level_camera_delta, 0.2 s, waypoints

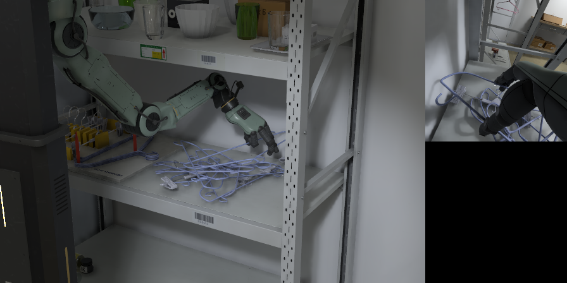R 159 806 2150, 28 93 24, 66 -1 -75, 95, tips 19 -3 150, 30 116 152, 8 106 150, -13 52 68. Base. Camera 901, 0 35 94, 100 1 0

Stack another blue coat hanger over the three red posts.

R522497487501508500485t501522502i500494501m500493499r500500500 B500500500
